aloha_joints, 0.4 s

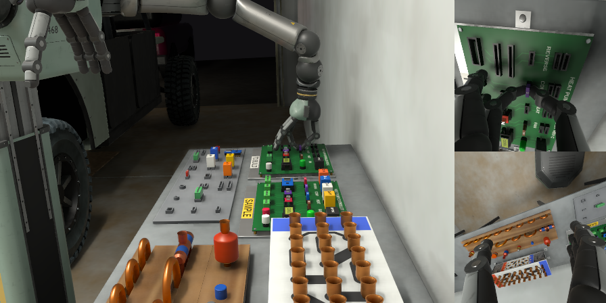R joints 160 58 -143 123 -84 32 51, 403 -361 374, 0 0 -100, 0 100 0, 126, tips 0 -75 145, 23 74 147, 0 74 147, -23 74 147. L joints 86 42 -124 54 -64 22 -57, 569 459 35, -11 -3 -99, 95 29 -12, 0, tips 0 5 142, 23 -77 145, 0 -11 145, -23 -77 145. Torso joints 760. Base. Camera 928 -999 448, -37 89 -27, 93 37 -6
[1.509, 0.726, -2.157, 0.943, -1.119, 0.379, -0.994, 0.00, 0.000, 0.005, 0.142, 0.023, -0.077, 0.145, 0.000, -0.011, 0.145, -0.023, -0.077, 0.145, 2.795, 1.015, -2.493, 2.155, -1.458, 0.559, 0.890, 1.00, 0.000, -0.075, 0.145, 0.023, 0.074, 0.147, 0.000, 0.074, 0.147, -0.023, 0.074, 0.147, 0.760, 0.000, 0.000, 0.000]

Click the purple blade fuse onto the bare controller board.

[1.538, 0.755, -2.148, 1.002, -1.142, 0.355, -0.983, 0.00, 0.000, -0.012, 0.132, 0.023, -0.077, 0.146, 0.000, 0.022, 0.127, -0.023, -0.077, 0.145, 2.806, 1.020, -2.493, 2.160, -1.465, 0.563, 0.888, 1.00, 0.000, -0.075, 0.145, 0.023, 0.074, 0.147, 0.000, 0.074, 0.147, -0.023, 0.074, 0.147, 0.759, 0.000, 0.000, 0.000]
